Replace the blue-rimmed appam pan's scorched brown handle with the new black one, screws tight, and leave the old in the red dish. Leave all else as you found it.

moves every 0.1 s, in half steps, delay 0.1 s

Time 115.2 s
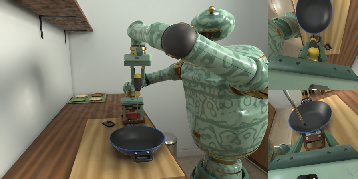C511 R498573448504557418400499495071e520540560 L504530437496600501402496520029e532488372

R501506588500492500500 L521500417499500513500
R502512595500490500500 L521500416499500513500
R505516598501490498500 L520500413499500513500
R505516594501488498500 L520500413499500513500
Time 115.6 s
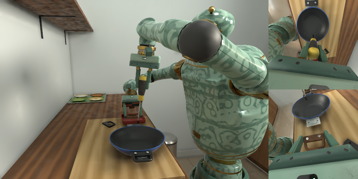C511 R498575468508557419401499489071e531535571 L508531419486599501403486520029e538490354

R505514585500488500500 L521500416500500511500
R503512563500492500500 L519500421500500511500
R502508540501494498500 L516500428500500511500
R503504519 L512498448499498508500
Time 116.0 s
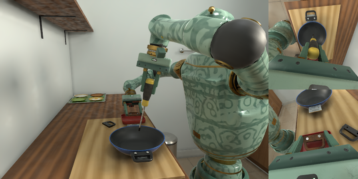C511 R499578484514557419402499483071e541530578 L512531401477597502405477520029e550493336

L507498468500498504500
L505498485
hold
R500498500
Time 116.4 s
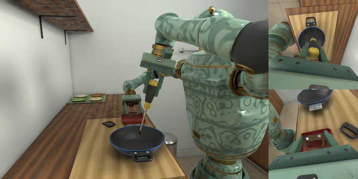C511 R499578485515558420402500482071e541529578 L514531395475597502405475519029e557495330

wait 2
R498502504
R496508509 L502500501
R496514514
R495520517
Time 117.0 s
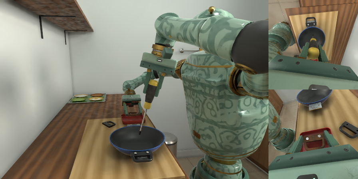C511 R498579486515557420402500481071e541529578 L514531395475597502405475519029e557495330

R494524515
R496526509
R498522506
R499516502
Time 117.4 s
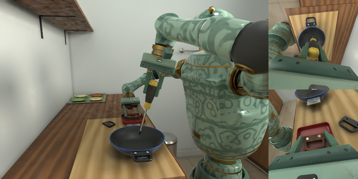C511 R497584489515557420402500481071e541531578 L514531395475597502405475519029e557495330

R502510501
R502504501
hold
R502502501
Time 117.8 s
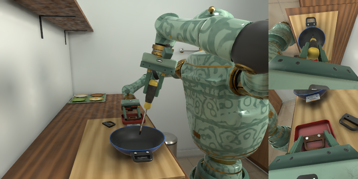C511 R497586489515557419402499482071e541531578 L514531395475597502405475519029e557495330

hold
hold
R502502501500500500511
hold
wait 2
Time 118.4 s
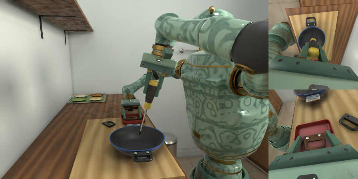C511 R497586489515557419402499482082e541531578 L514531395475597502405475519029e557495330

R502500501
R501494503
R500478504
R499460508
R491452505504506500500
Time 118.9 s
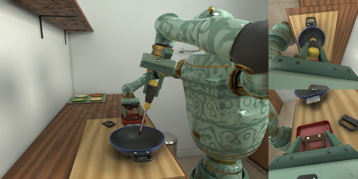C511 R497583490515557419402499482082e542530578 L514531395475597502405475519029e557495330

R481450498509518500500
R466460488516532498500
R452476475525548498500e485488494
R443488466529560498500e470500485
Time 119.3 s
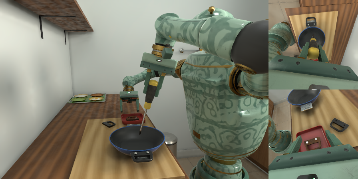C511 R491574489501565424400502500082e543526579 L514531395475597501405475519029e557495330

R439494460531566494500
R439502460531568489500
R436504461530570487500
R436506461530570487500
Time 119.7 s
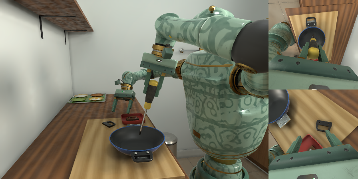C511 R478574481474581448412503548082e532529573 L514531395475597501405475519029e557494330

R449512467525558487500
R463518475517542490500
R478520486509522493500
R490516493503508497500
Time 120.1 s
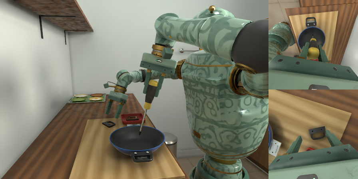C511 R467577474467590472437500577082e515533557 L514531395475597501405475519029e557494330

R497508497
hold
hold
hold
R502500501
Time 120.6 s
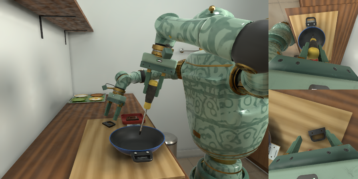C511 R466578473467591474438500578082e513534554 L514531395475597502405475519029e557494330

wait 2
R498506504500498500504
R493512506
R488522508500498500500
R486530507500496500500
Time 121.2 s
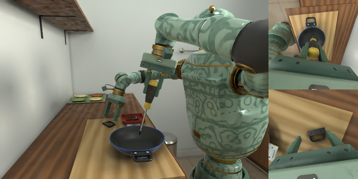C511 R466580474467591473437500578086e514534554 L514531395475597502405475519029e557494330

R486530503
R489524500
R493516497
R496510498
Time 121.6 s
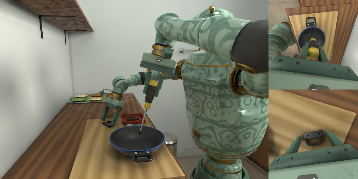C511 R462586475468591473436500577086e514537554 L514531395475597502405475519029e557494330

hold
R500500500
hold
hold
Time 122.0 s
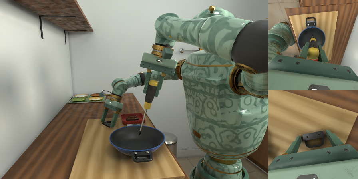C511 R462588474468591473436500577086e514538553 L514531395475597502405475519029e557494330

R502498501500500500460
R502498501500500500460
R502500501500500500460
R500500500500500500490
R500498500500500500490
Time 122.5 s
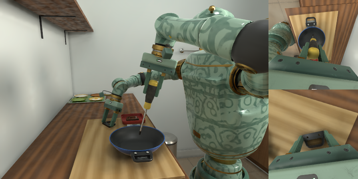C511 R462588474468591473436500577071e514538553 L514531395475597502405475519029e557494330

R502490501500500500490
R504478502
R507460505
R509442504500498500500
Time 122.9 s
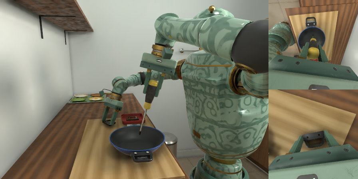C511 R462585475468591473436500577071e514537554 L514531395475597502405475519029e557494330

R516432498500492500500
R526430490500484500500
R545444472500466500500
R566464454500446500500
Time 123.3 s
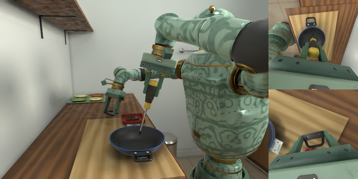C511 R467570473470590470429500570071e513531555 L514531395475597502405475519029e557494330

R584484438500432500500e487488485
R594498430501424498500
R593504431499424497500
R587508440498430499500
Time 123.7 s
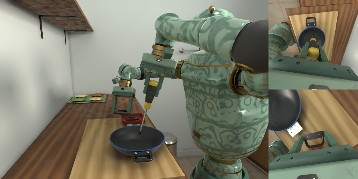C511 R485568460489591460403499526071e510528552 L514531395475597501405475519029e557494330

R566516454498446499500
R543522471498466499500
R522522485498484499500
R508516497500494500500
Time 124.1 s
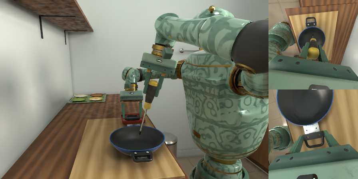C511 R497572451503591458400500491071e507530546 L514531395475597502405475519029e557494330

R503508499
hold
hold
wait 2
R501500494
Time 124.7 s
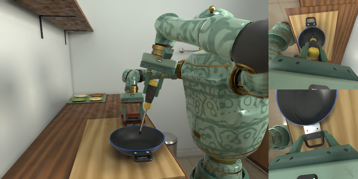C511 R498573451504591458401500490071e507532545 L514531395475597502405475519029e557494330

R502502486
R505506478
R506508476
R503508482
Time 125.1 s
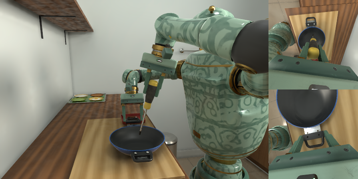C511 R498574448504591458401500490071e505532542 L514531395475597502405475519029e557494330

R502506490
R502502496
hold
hold
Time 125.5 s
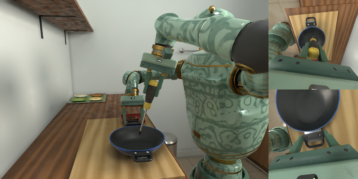C511 R498576445504591458401500490071e504533540 L514531395475597502405475519029e557494330

R502500501
R502502501
R500504500
R500504500
R503504499
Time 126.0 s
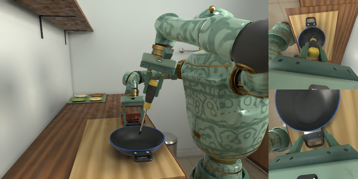C511 R498577445504591458401500490071e504534540 L514531395475597502405475519029e557494330

hold
R502500501
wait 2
R500502500500500500510
R500502500500500500509
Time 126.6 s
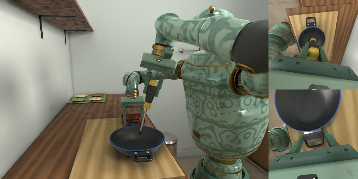C511 R498577445504591458401500490071e505534540 L514531395475597502405475519029e557494330

hold
hold
R502494501
R501488503
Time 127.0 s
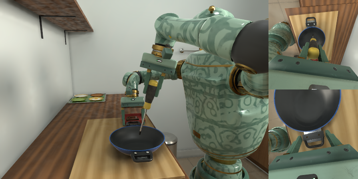C511 R498577445504591458401500490081e505534540 L514531395475597502405475519029e557494330

R499484517502500501500
R497478538504498500500
R497480538504498500500
R498490519
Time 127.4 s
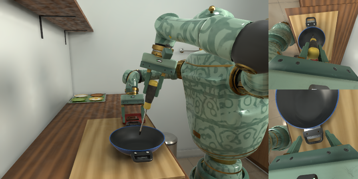C511 R498574449504591459401500489080e506532543 L514531395475597502405475519029e557494330

R500498504502500501500
hold
hold
R493498545513498501460
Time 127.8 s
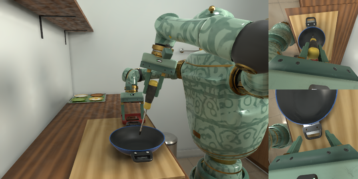C511 R498573452504592461401500489080e506530545 L514531395475597502405475519029e557494330

R486498592524496504460
R486500614531494505460
R486506614535494504471
R484510607537494505500
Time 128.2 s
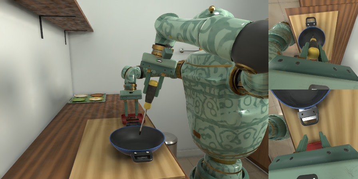C511 R495573468503597474401499487040e510525552 L514531395475597502405475519029e557494330

R485516594533494505500
R489526570523496503500
R495532541514498502500
R499530522509498500500
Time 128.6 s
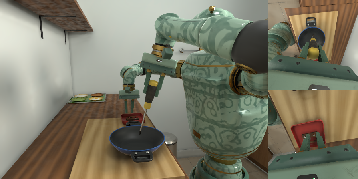C511 R492577487500600496402499483022e515520558 L514531395475597502405475519029e557494330

R499520506
R500510500
hold
R502500501
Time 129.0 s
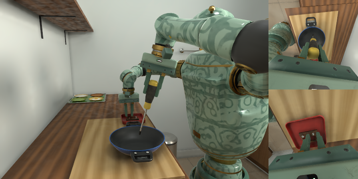C511 R492582490500600500402500482022e515522558 L514531395475597502405475519029e557494330

hold
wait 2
R503502499
R503508499
R502512501502498501500
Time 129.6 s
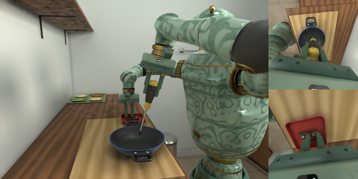C511 R492583490500600500402500482022e515522558 L514531395475597502405475519029e557494330

R502512501
R500510500500498500500
R500508500
hold
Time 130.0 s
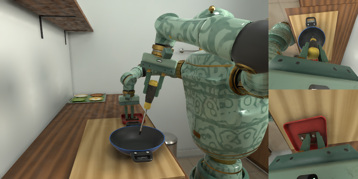C511 R492585490500600500402500480022e514523558 L514531395475597502405475519029e557494330

hold
hold
R502498501500500500486
hold
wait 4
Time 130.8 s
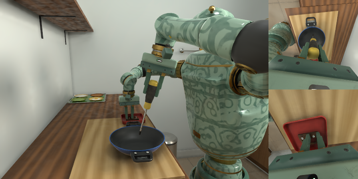C511 R492586490500600500402500480022e514523558 L514531395475597502405475519029e557494330

hold
hold
R500498500
R500494500
R500484500
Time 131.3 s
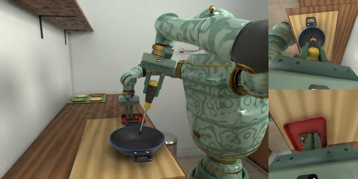C511 R492585490500600500402500480008e514523558 L514531395475597502405475519029e557494330

R502470501
R501458492
R501450477500502500500
R500454454500504500500
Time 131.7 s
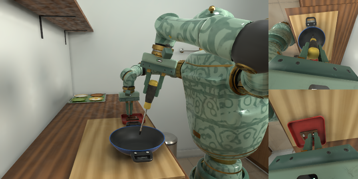C511 R492578489500600500402500481008e514521558 L514531395475597501405475519029e557494330

R502466429500506500500
R502476409500506500500
R502484396500506500500
R502490394499506502500
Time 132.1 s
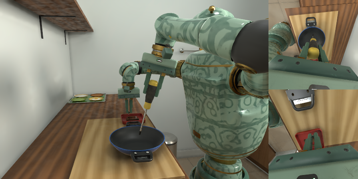C511 R492571472500600501401500485008e506518546 L514531395475597501405475519029e557494330

R503494399499506502500
R504498415497506501500
R505506433
R503510453
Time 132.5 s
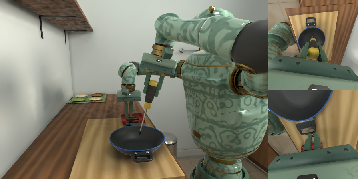C511 R493570451500600500401500489008e498518525 L514531395475597501405475519029e557494330

R501508472
R501504487
R502502496500500500500
hold
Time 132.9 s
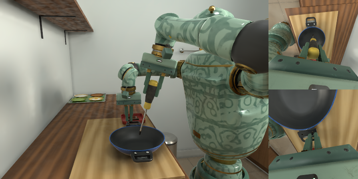C511 R493572446500600500401500489008e497519518 L514531395475597502405475519029e557494330

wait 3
R503500499
R503500497
R504502495
R505502493
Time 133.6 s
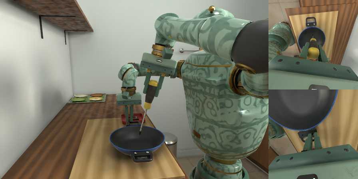C511 R493572445500600500401500489008e497519518 L514531395475597502405475519029e557494330

R504504495
R503506499
R502506501
hold
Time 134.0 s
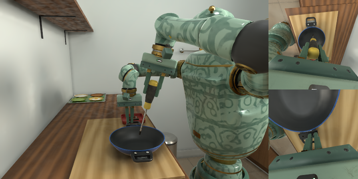C511 R494574445500600500401500489008e496520517 L514531395475597502405475519029e557494330

hold
hold
R503502499
hold
R500502500
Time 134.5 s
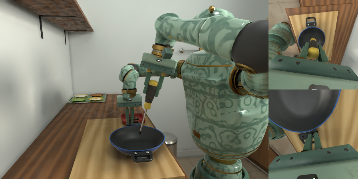C511 R494574444500600500401500489008e496520517 L514531395475597502405475519029e557494330

R500504500
hold
R502502501
hold
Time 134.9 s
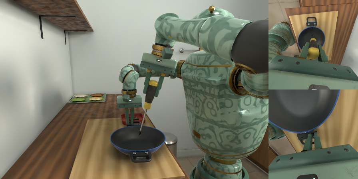C511 R494575444500600500401500489009e496521517 L514531395475597502405475519029e557494330

hold
hold
R502500501500500500512
hold
hold
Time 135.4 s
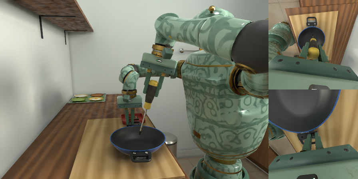C511 R494576444500600500401500489021e496521517 L514531395475597502405475519029e557494330

R500498500
R499494502
R500488504
R502482520
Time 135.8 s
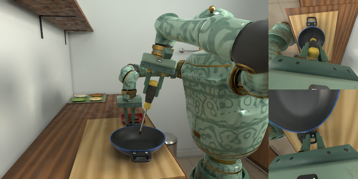C511 R494575445500600500401500489020e496521517 L514531395475597502405475519029e557494330

R503478543
R507482570500498500500
R513492595500496500500
R518502608500494500500
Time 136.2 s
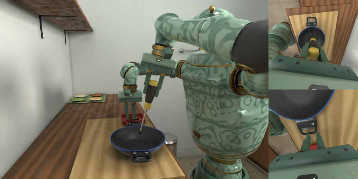C511 R495571456499600500401499488020e498518526 L514531395475597502405475519029e557494330

R521508612501492498500
R523512608501492498500
R523516604501494498500
R519524587503496499500
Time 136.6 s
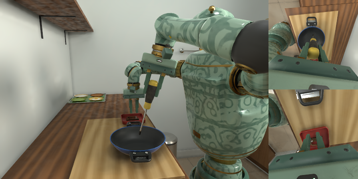C511 R499573480500600499401499483020e508518550 L514531395475597502405475519029e557494330

R513534560503496499500
R509536534
R504530515
R501518503
